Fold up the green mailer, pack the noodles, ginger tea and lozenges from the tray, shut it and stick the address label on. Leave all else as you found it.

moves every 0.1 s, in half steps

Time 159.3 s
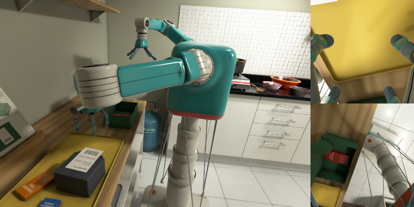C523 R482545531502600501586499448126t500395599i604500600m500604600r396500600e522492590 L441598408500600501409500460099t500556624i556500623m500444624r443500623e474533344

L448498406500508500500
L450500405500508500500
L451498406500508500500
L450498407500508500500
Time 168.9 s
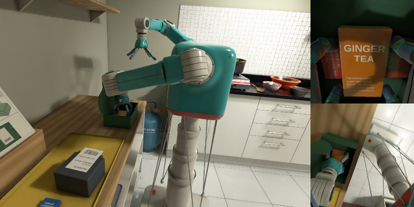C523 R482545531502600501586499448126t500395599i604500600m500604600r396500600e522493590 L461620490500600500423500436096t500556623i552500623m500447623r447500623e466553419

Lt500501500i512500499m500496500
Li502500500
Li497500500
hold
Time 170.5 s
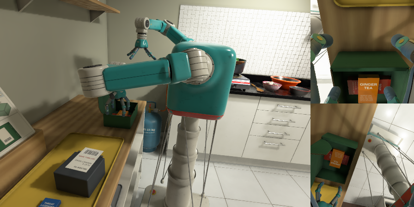C523 R482545531502600501586499448126t500395599i604500600m500604600r396500600e522493590 L461598451499600500423500437101t500557623i557500623m500443623r443500623e459541378

L486498393
L479498394
L476500394
L476500394
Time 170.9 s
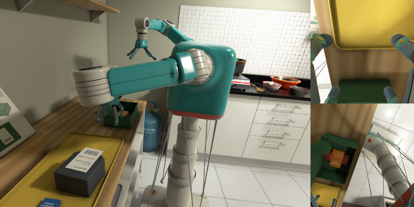C523 R482545531502600501586499448126t500395599i604500600m500604600r396500600e522493590 L457598430499600500423500437101t500557623i557500623m500443623r443500623e467537356

L476498394
L474498396
L476500397501500499500
L476500394
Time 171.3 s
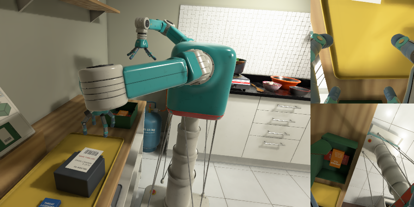C523 R482545531502600501586499448126t500395599i604500600m500604600r396500600e522493590 L451598407499600500423500437101t500557623i557500623m500443623r443500623e479532339

L474498396
L474498396e548466458
L476498394
L476498394
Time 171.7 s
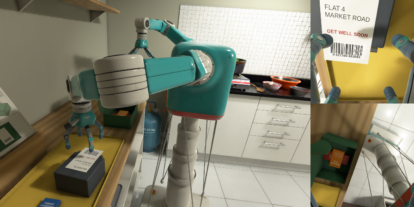C523 R482545531502600501586499448126t500395599i604500600m500604600r396500600e522493590 L445599384500600501423500437101t500557623i557500623m500443623r443500623e490525329

L474498396
L474498396500502500500
L474500396
L476500397
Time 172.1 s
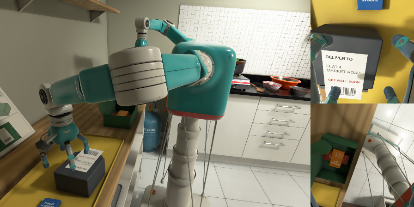C523 R482545531502600501586499448126t500395599i604500600m500604600r396500600e522493590 L438599359500600501422500437101t500557623i557500623m500443623r443500623e498522324

L476502397
L477512401
L482530419
L490558454
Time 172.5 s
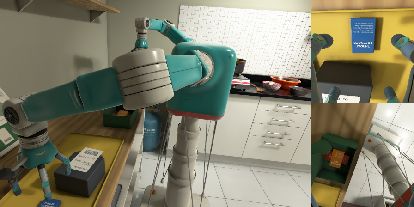C523 R482545531502600501586499448126t500395599i604500600m500604600r396500600e522493590 L433601340500600501422500437101t500557623i557500623m500443623r443500623e499523323

L496566481
L500538497
hold
hold
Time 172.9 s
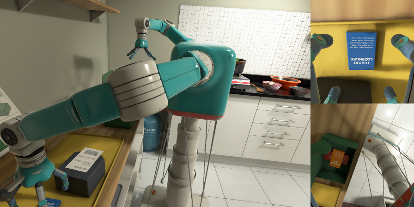C523 R482545531502600501586499448126t500395599i604500600m500604600r396500600e522493590 L432612336500600501422500437101t500557623i557500623m500443623r443500623e497528324

hold
L501524499
L503550497
L503556497
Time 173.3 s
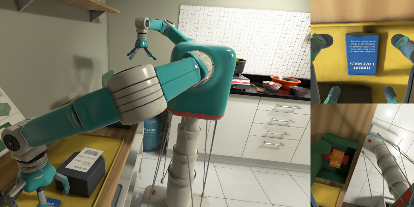C523 R482545531502600501586499448126t500395599i604500600m500604600r396500600e522493590 L432618336500600501422500437101t500557623i557500623m500443623r443500623e496531325

L501544499
L503526500
hold
hold
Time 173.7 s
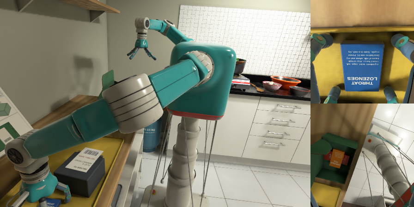C523 R482545531502600501586499448126t500395599i604500600m500604600r396500600e522493590 L432624335499600501422500437101t500557623i557500623m500443623r443500623e495535326

hold
Lt500492500i491500500m500508500r508500500
Lt500489500i487500500m500512500r512500500
Lt500490500i488500500m500512500r512500500
Lt500494500i488500500m500512500r512500500
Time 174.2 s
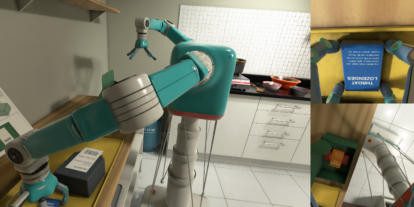C523 R482545531502600501586499448126t500395599i604500600m500604600r396500600e522493590 L432624335499600501422500437079t500546623i545500623m500454623r454500623e495535326

Lt500496500i489500500m500512500r511500500
Lt500496500i495500500m500505500r505500500
Lt500504500
Lt500499499i492500498m500509498r510500498
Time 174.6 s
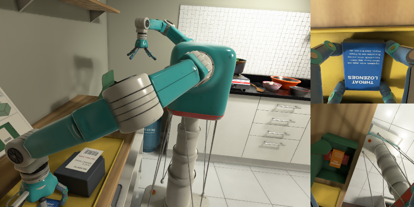C523 R482545531502600501586499448126t500395599i604500600m500604600r396500600e522493590 L432624335499600501422500437075t500547624i541500623m500458624r457500623e495535326

Lt500494499i485500497m500516497r517500497
Lt500490499i485500497m500517496r518500496
Lr518500496
hold
L500486500t500492499m499516497r518501496
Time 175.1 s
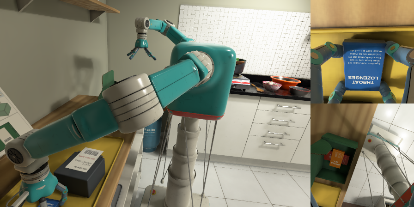C523 R482545531502600501586499448126t500395599i604500600m500604600r396500600e522493590 L432624335499600501422500437072t500545623i538500623m500460623r458500623e495535326

L500464500i487501497m499516497r518501496e504476496
L500438500i487501497m499516497r518501496e507458493
L503416500e517452489
L503404500i487501497m499516497r518501496
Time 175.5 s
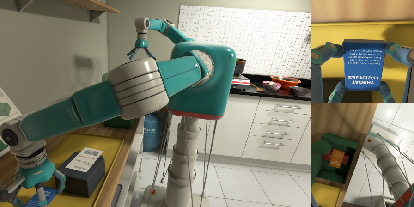C523 R482545531502600501586499448126t500395599i604500600m500604600r396500600e522493590 L432609335499600501422500437072t500545623i538500623m500460623r458500623e497527324

L501400499i487501497m499516497r518501496
L503424500i487502498m498516497r518502497
L501460501i487502498m498516497r518502497
Li487502497m498516497r518502496
